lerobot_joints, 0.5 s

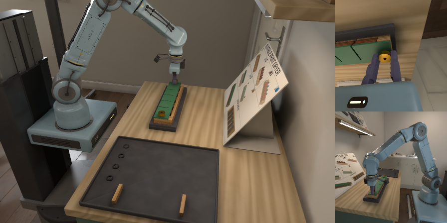R joints -28 25 1 105 -16 59 8, 481 230 69, 0 0 -100, -9 100 0, 26. Torso joints 354. Base. Camera 655 -872 575, -16 84 -53, 98 20 2
{"j1.pos": -27.9, "j2.pos": 24.8, "j3.pos": 1.0, "j4.pos": 104.7, "j5.pos": -16.5, "j6.pos": 59.1, "j7.pos": 8.4, "grip.pos": 36, "t1.pos": 353.6, "forward.pos": 0.0, "left.pos": 0.0, "turn_left.pos": 0.0}

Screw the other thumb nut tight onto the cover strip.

{"j1.pos": -38.3, "j2.pos": 26.6, "j3.pos": -14.9, "j4.pos": 103.0, "j5.pos": -7.6, "j6.pos": 60.1, "j7.pos": 63.8, "grip.pos": 0, "t1.pos": 353.5, "forward.pos": 0.0, "left.pos": -0.2, "turn_left.pos": 0.0}
